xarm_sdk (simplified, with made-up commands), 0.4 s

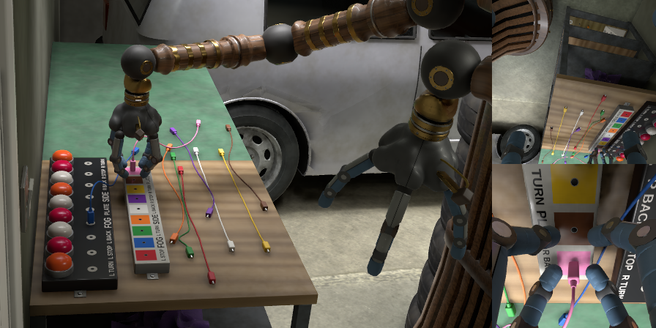R 735 -409 53, 0 -5 -100, 71 -70 4, 48, tips 0 -34 179, 34 0 179, 0 34 179, -34 0 179. L 395 367 322, 5 -20 -98, 53 83 -15, 195, tips 0 110 179, 110 0 179, 0 -110 179, -110 0 179. Base. Camera 892 1336 885, -23 -88 -42, -97 21 10
right.set_servo_cartesian([734.6, -409.2, 53.4, 177.9, 2.1, 45.1])
right.set_gripper_position(208)
right.move_thumb(0.0, -33.7, 178.8)
right.move_index(33.7, 0.0, 178.8)
right.move_middle(-0.1, 33.6, 179.0)
right.move_ring(-33.6, 0.3, 178.6)
left.set_servo_cartesian([394.5, 367.0, 322.3, -171.4, 8.4, 148.8])
left.set_gripper_position(850)
left.move_thumb(0.0, 109.8, 178.8)
left.move_index(109.8, 0.0, 178.8)
left.move_middle(0.0, -109.8, 178.8)
left.move_ring(-109.8, 0.0, 178.8)
base.move(0.0, 0.0, 0.0)

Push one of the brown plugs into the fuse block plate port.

right.set_servo_cartesian([731.0, -407.3, 97.2, 183.0, -2.8, 45.1])
right.move_thumb(0.0, -34.1, 178.4)
right.move_index(34.1, 0.1, 178.9)
right.move_middle(0.1, 33.4, 179.2)
right.move_ring(-34.2, 0.2, 179.1)
left.set_servo_cartesian([394.5, 367.1, 322.3, -171.5, 8.4, 148.8])
base.move(-0.1, 0.2, 0.0)
